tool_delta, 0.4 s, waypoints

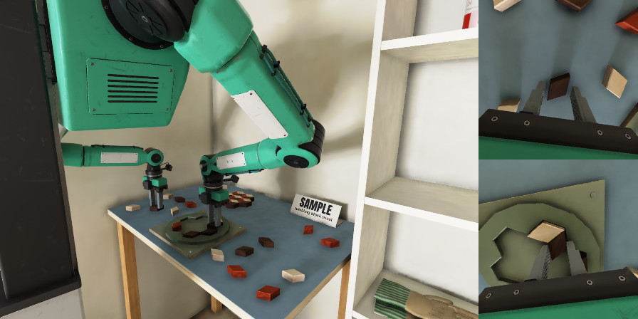R -89 410 867, 0 100 0, 72 0 -70, 28. L -356 424 1061, 1 100 0, 80 -1 -61, 42. Camera 452, 0 21 98, 100 0 0

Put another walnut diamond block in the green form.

R501502501500500500514 L501500500501500499460
